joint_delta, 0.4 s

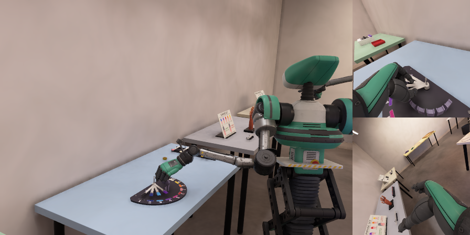R joints 10 137 33 141 -112 66 5, 478 -175 474, 85 40 -34, 38 -92 -12, 96, tips 15 -12 123, 21 106 124, 4 106 125, -13 107 122, -28 104 102. L joints -42 1 84 106 26 -52 67, -88 735 73, 30 34 -89, 58 -81 -11, 7, tips 15 -31 125, 16 -63 126, 6 -43 74, -10 -41 66, -22 -39 59. Torso joints 221. Base. Camera -1498 676 677, 98 0 -20, 0 -100 4

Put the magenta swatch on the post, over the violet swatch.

R500500501500501500499500 L491502465618514453511501t501500500i499499500m500500500r500500500l501500499 B500500500
